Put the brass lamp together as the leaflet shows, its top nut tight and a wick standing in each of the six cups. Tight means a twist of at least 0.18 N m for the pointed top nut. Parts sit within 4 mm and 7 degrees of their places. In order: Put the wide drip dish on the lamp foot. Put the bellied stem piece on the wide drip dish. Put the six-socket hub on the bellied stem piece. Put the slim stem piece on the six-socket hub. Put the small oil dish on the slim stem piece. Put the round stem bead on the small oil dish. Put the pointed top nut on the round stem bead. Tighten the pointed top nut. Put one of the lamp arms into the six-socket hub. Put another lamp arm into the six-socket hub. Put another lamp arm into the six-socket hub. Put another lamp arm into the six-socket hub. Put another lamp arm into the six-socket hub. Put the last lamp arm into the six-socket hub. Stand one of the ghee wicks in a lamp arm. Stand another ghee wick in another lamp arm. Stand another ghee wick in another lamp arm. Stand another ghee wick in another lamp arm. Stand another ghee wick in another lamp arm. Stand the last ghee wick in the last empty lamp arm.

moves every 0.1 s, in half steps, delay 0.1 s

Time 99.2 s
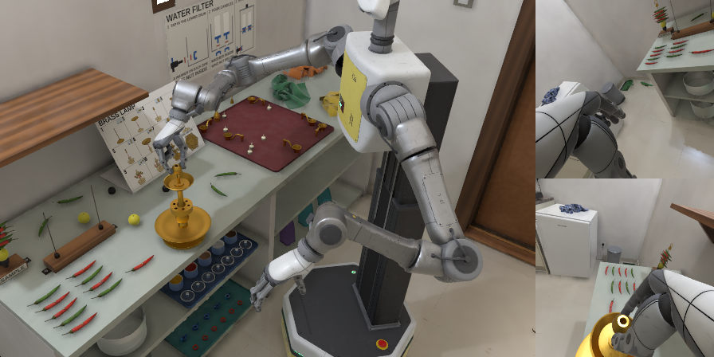C537 R432727566525593472416507447015t515527634i516569635m507548567r488547560e480694674 L510742455500600500595500531104t509510633i525388635m507387635r489387631e617721464

Rt500521494
R502498504t500521494
Rt500521494
Rt500521494
Rt500521494
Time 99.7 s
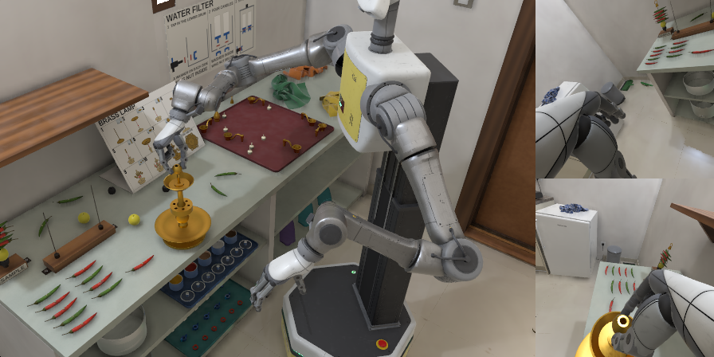C537 R432728566525593472416507447015t515527634i516569635m507548567r488547560e480695674 L510742455500600500595500531104t509510633i525388635m507387635r489387631e617721464

R503498503498500501500t500521494
R505500502497500503500t500521494
Rt500521494
R501500502498500501500t500521494
R501502502t500521494
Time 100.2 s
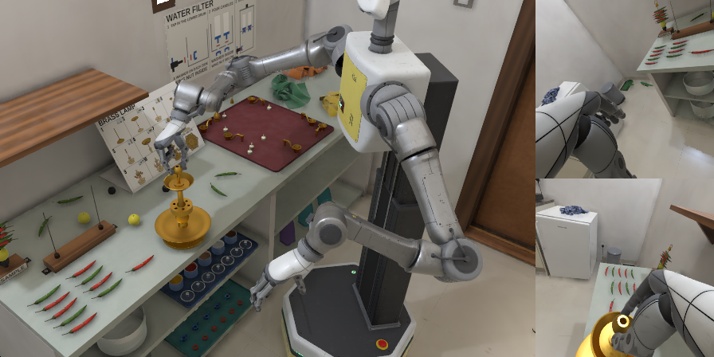C537 R432728566524593471416505446015t515527634i516569635m507548567r488547560e480696674 L510742455500600500595500531104t509510633i525388635m507387635r489387631e617721464

R502504504t500521494
R502506504t500521494
R502510504t500521494
R503512503t500521494
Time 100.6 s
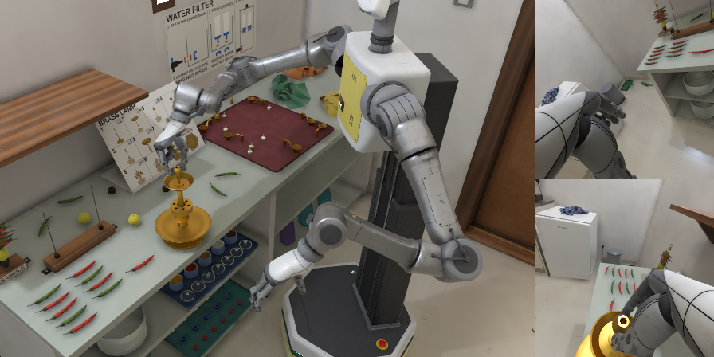C537 R432729566524593471416505446015t515527634i516569635m507548567r488547560e481697674 L510742455500600500595500531104t509510633i525388635m507387635r489387631e617721464

R503510503t499521494
R501506502t499521494
Rt499521494
Rt499521494
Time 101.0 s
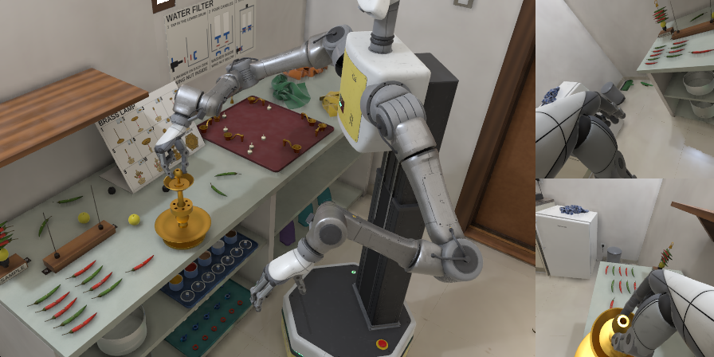C537 R432732566524593471416505446015t515527634i516569635m507548567r488547560e481698674 L510742455500600500595500531104t509510633i525388635m507387635r489387631e617721464

Rt499522493
R503500503t499522493
R503514503t499521494
R502528504t499521494i504479493
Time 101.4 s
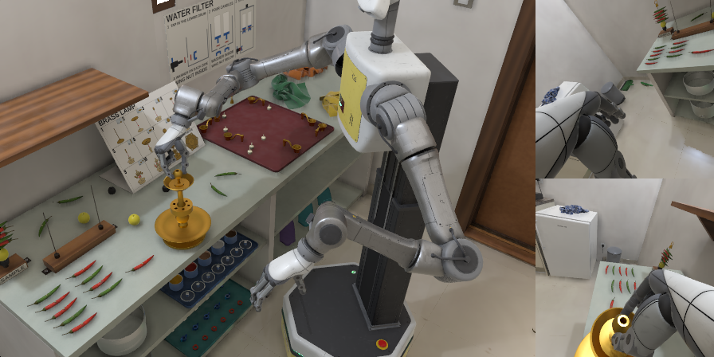C537 R432733566524593471416505446015t515528634i516569636m507548567r488547560e482698674 L510742455500600500595500531104t509510633i525388635m507387635r489387631e617721464

R501526502t499521494
R501518502t499521494
Rt499521494
Rt499521494
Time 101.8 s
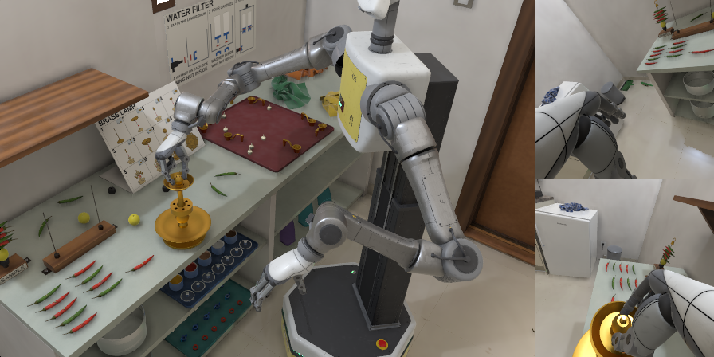C537 R432738566524593471416505446015t515528634i518569636m507548567r488547560e483701674 L510742455500600500595500531104t509510633i525388635m507387635r489387631e617721464

Rt499521494
Rt499521494
R502500504t499516496i501485495
Rt499506499i500495499
Rt500499500i500501500
hold
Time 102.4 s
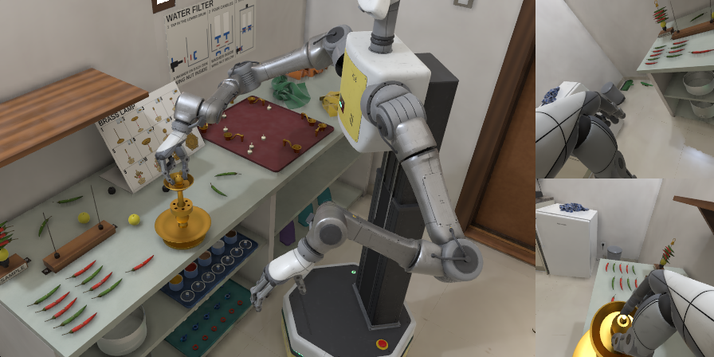C537 R432738566524593470416504446016t515527634i517570636m507548567r488547560e483701674 L510742455500600500595500531104t509510633i525388635m507387635r489387631e617721464

Rt500499500
R503498501i500501500
Rt500497500i501503500
Rt499494500i500509500m500499504r500498503
Rt499493500i499510500m500499506r500499505
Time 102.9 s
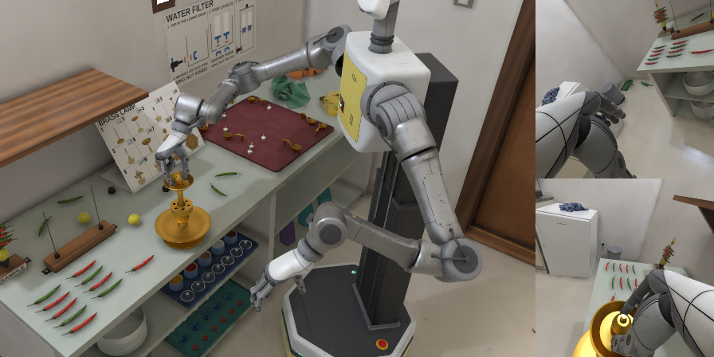C537 R432738566524593471416505446020t514524634i518573636m507548567r488547560e483701674 L510742455500600500595500531104t509510633i525388635m507387635r489387631e617721464

Rt499496500m500500507r501499506
Rt500499500i499502500m500500507r501499506
Rt500501500m500500506r500499505
Rm500499505r500498504
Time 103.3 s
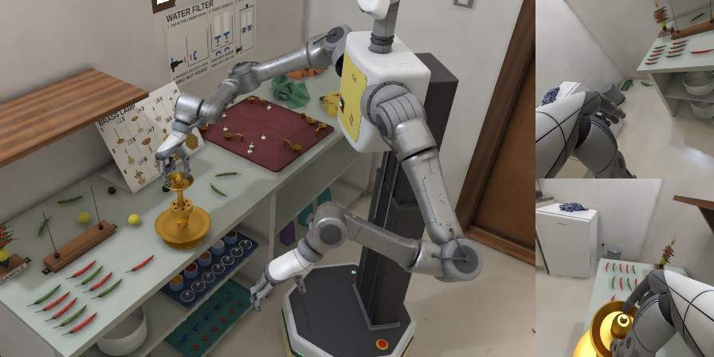C537 R432738566524593471416505446029t513519634i517582636m507548575r489545567e483701674 L510742455500600500595500531104t509510633i525388635m507387635r489387631e617721464

Rr500499503
hold
hold
R494486511
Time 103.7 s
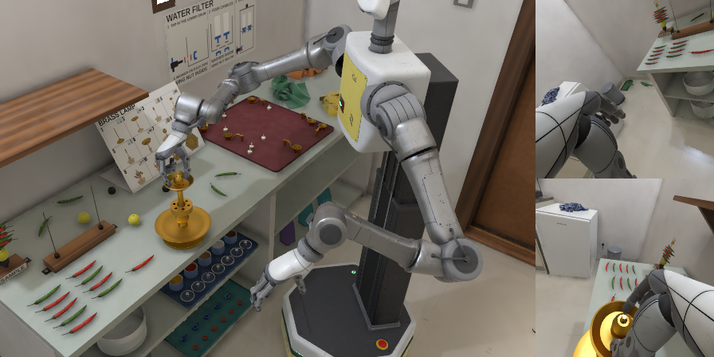C537 R432738566524593471416505446028t514520634i517581636m507547580r489544571e483701674 L510742455500600500595500531104t509510633i525388635m507387635r489387631e617721464

R488472521
R479468532
R476470538e491468519
R478474532
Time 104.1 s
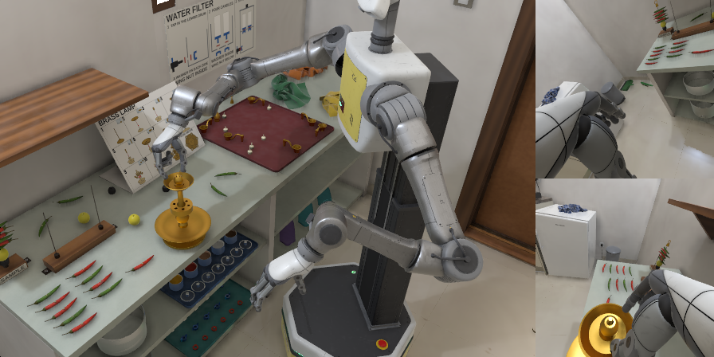C537 R428733571524593471416505447028t514520634i517581636m507547580r489544571e482698676 L510742455500600500595500531104t509510633i525388635m507387635r489387631e617721464

R483482525
R491490515
hold
hold
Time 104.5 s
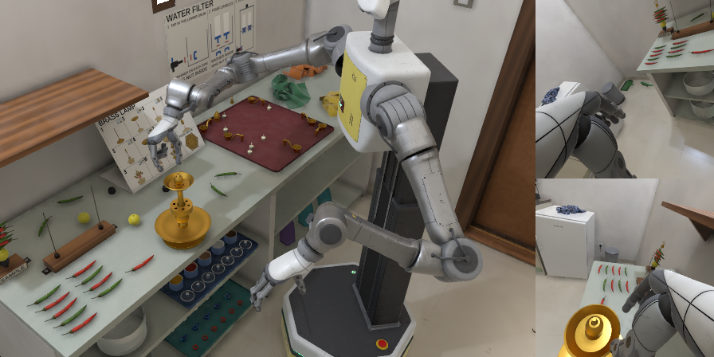C537 R425730575524593470416504446028t514520634i517581636m507547580r489544571e481694679 L510742455500600500595500531104t509510633i525388635m507387635r489387631e617721464

hold
Re494484501
Re489460509
Re484442512
Re483436510
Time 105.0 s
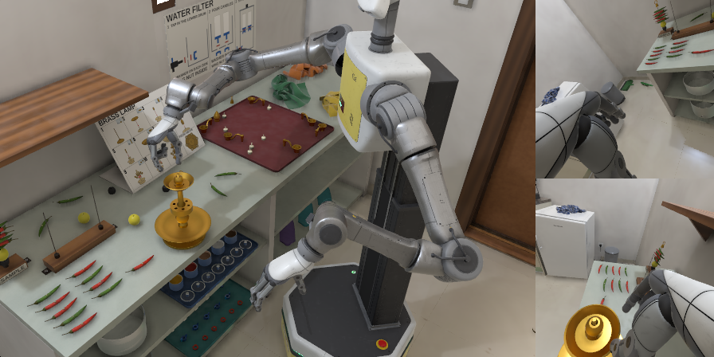C537 R425730575524593471416505446028t514520634i517581636m507547580r489544571e480690680 L510742455500600500595500531104t509510633i525388635m507387635r489387631e617721464

Re484434508
Re487452501
R502498504
hold
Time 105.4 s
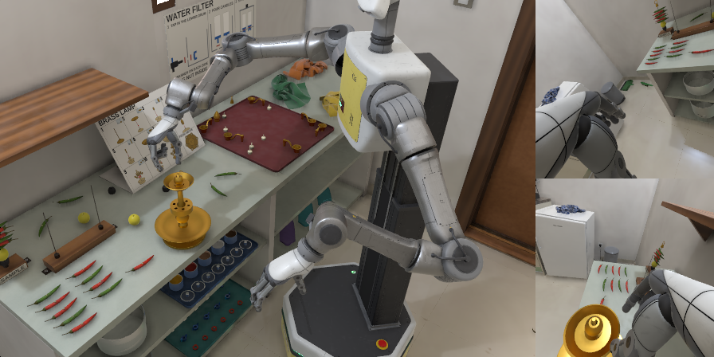C537 R425730575524593471416505447028t514520634i517581636m507547580r489544571e477677683 L510742455500600500595500531104t509510633i525388635m507387635r489387631e617721464

hold
hold
Rt500499500i500503500m500500502
Rt498491501i502512501m499502516
Rt497480501i505520501m498516538
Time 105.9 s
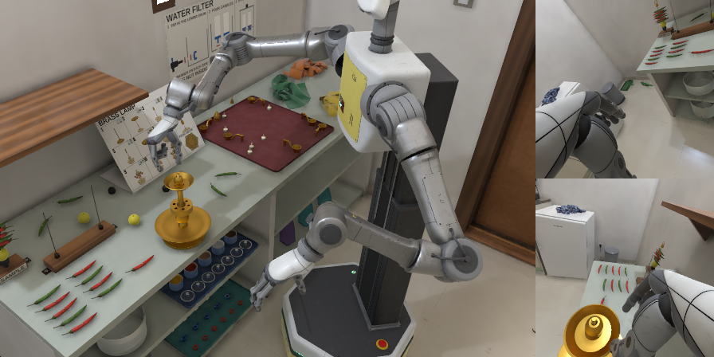C537 R425730575524593471416505446032t513518634i517586636m507546585r489544571e477677683 L510742455500600500595500531104t509510633i525388635m507387635r489387631e617721464

Rt496474499i508525499m499550549
Rt497479498i506516499m501561536
Ri504510498m502543514
Rm501522501
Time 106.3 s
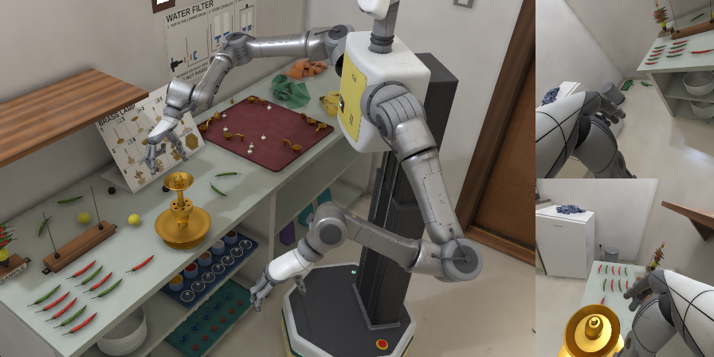C537 R425730575524593471416505446100t509491633i525610636m506605636r489544571e477677683 L510742455500600500595500531104t509510633i525388635m507387635r489387631e617721464

hold
hold
R509498524503492501500t500503501i500498501m500499500
R515496552504482500500t501507501i500494501m500494501
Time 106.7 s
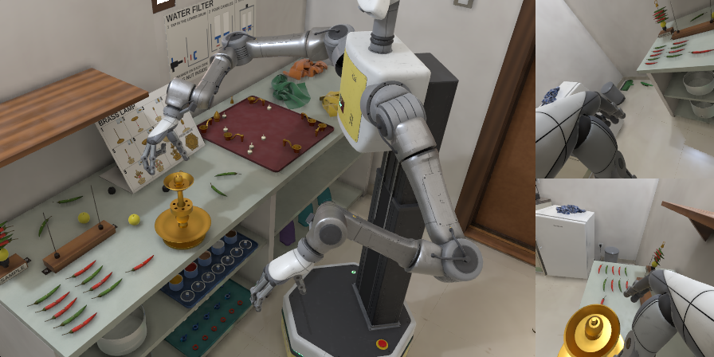C537 R426730577524593472417505444104t509490633i525612635m507612635r489544571e477676684 L510742455500600500595500531104t509510633i525388635m507387635r489387631e617721464

R522496582506474499500t501509500i500491500m500491500
R527496602509466500500t502510500i500490500m500490500
R530496614511460499500t502510500i500491500m500490500
R533498619513458500500t502510500i500490500m500489500
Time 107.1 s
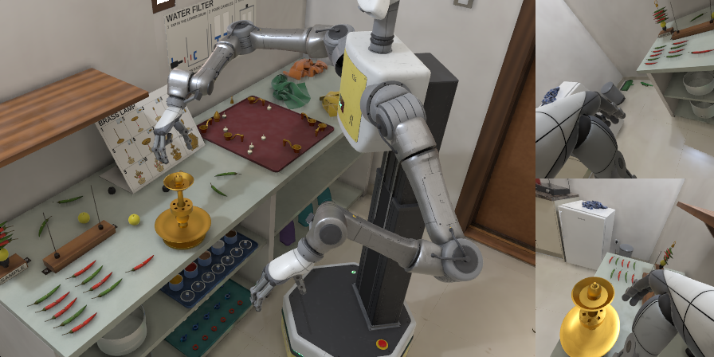C537 R430730595528594482430508429084t511501634i525601636m507602635r489544571e481670694 L510742455500600500595500531104t509510633i525388635m507387635r489387631e617721464

R533500619513458500500t502511500i500490500m500489500
R533504619512458501500t501509500i500491500m500494500
R536508620512458501500t500505500i500499500m500497500r500500499e534482546
R536510620512458501500t500499500i501500500r500499500e535482543
